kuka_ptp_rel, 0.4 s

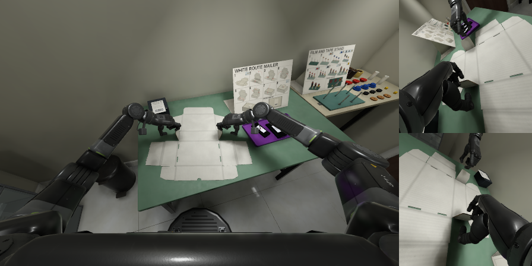R joints 57 41 -69 78 101 -50 -53, 520 -144 76, 4 13 -99, 30 94 14, 26, tips 16 18 106, 16 75 108, 6 44 74, -10 40 66, -21 39 60. L joints 39 32 -36 80 79 -68 -52, 516 150 78, 5 -13 -99, -32 94 -14, 26, tips 16 -18 107, 16 -75 108, 6 -43 74, -10 -40 66, -21 -39 60. Torso joints 359. Base. Head 0 52. Camera 72 0 644, 62 0 -79, 0 -100 0

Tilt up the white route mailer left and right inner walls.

R: PTP_REL {A1 -5.95, A2 10.05, A3 3.42, A4 5.93, A5 6.88, A6 -4.97, A7 -12.82}
L: PTP_REL {A1 -7.73, A2 9.32, A3 4.36, A4 5.78, A5 8.78, A6 -4.10, A7 -10.44}
L: GRIP(26.0)
